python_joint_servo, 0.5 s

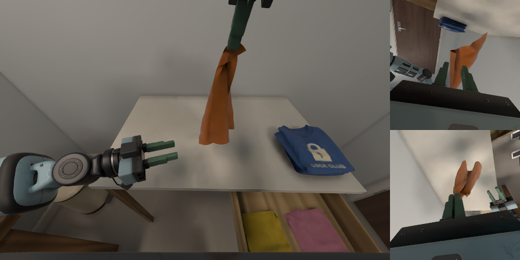R joints 151 20 -77 91 101 -107 -6, 480 -71 1236, 38 -1 -93, -91 18 -37, 2. L joints 89 65 -81 136 133 -2 -63, 408 63 1001, 30 -95 -7, 95 31 -1, 31. Torso joints 388. Base. Head 0 46. Camera 202 0 1292, 70 0 -72, 0 -100 0
right.servo_j([2.642, 0.357, -1.336, 1.591, 1.756, -1.872, -0.104])
right.gripper.move(0.002)
left.servo_j([1.562, 1.132, -1.407, 2.374, 2.328, -0.030, -1.104])
left.gripper.move(0.031)
torso.move(0.388)
base.move(0.000, 0.000, 0.000)
head.move(0.000, 0.801)

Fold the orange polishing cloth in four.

right.gripper.move(0.005)
left.servo_j([1.826, 0.940, -1.671, 2.305, 2.347, 0.106, -1.061])
head.move(-0.001, 0.801)
